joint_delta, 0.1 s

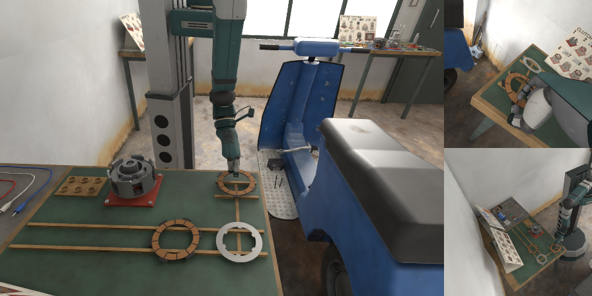R joints 67 76 114 -48 15, 250 -388 19, 15 3 -99, 20 -98 0, 7, tips 18 32 106, 18 63 108, 7 45 62. Torso joints 830. Base. Camera 310 -981 499, -14 82 -55, 98 19 3

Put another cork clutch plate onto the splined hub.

R500484513503500493t500502499i501495498m500500502 B500500500
